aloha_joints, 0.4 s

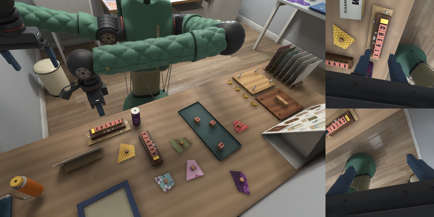R joints 161 74 -132 118 -62 106 -139, 537 -470 305, 0 0 -100, 0 -100 0, 110. L joints 111 1 -94 89 110 -86 12, 650 -289 160, 1 0 -100, -97 -26 0, 38. Torso joints 452. Base. Camera 1091 -161 673, -61 18 -78, 22 98 5
[1.930, 0.016, -1.643, 1.555, 1.918, -1.504, 0.206, 0.34, 2.815, 1.288, -2.304, 2.063, -1.089, 1.853, -2.418, 1.00, 0.452, 0.000, 0.000, 0.000]

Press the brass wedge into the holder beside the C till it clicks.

[1.928, 0.033, -1.640, 1.578, 1.919, -1.508, 0.211, 0.34, 2.816, 1.289, -2.304, 2.063, -1.090, 1.854, -2.419, 1.00, 0.452, 0.000, 0.000, 0.000]
